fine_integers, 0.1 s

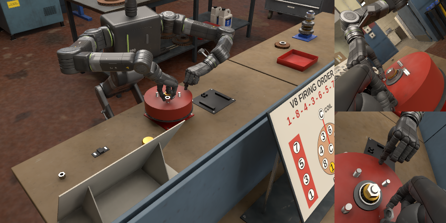R 528 -108 953, 1 -2 -100, 18 98 -1, 7, tips 15 32 124, 15 63 125, 7 45 62, -10 43 56, -22 42 51. L 491 23 937, 2 -48 -88, -2 88 -48, 0, tips 21 -44 81, 17 -47 124, 6 -44 74, -10 -40 66, -22 -39 60. Base. Camera 1424 -686 1639, -69 44 -58, 55 83 -3
52841,-10752,95258,2850,31186,-231,728,1533,3154,12396,1531,6265,12480,655,4499,6232,-1016,4334,5560,-2193,4168,5087,49084,2295,93748,-373,30358,-7696,0,2106,-4409,8061,1731,-4713,12419,583,-4383,7419,-993,-4028,6593,-2212,-3874,5987,0,0,0

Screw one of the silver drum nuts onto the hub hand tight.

52908,-10750,94696,2858,31188,-234,0,1619,4197,12083,1728,5270,12162,653,4503,6225,-1029,4364,5537,-2137,4126,5123,49028,2348,92963,-377,30435,-7555,0,2170,-4456,8082,1731,-4562,12420,582,-4382,7410,-1000,-3995,6645,-2209,-3875,5979,-13,-3,-1
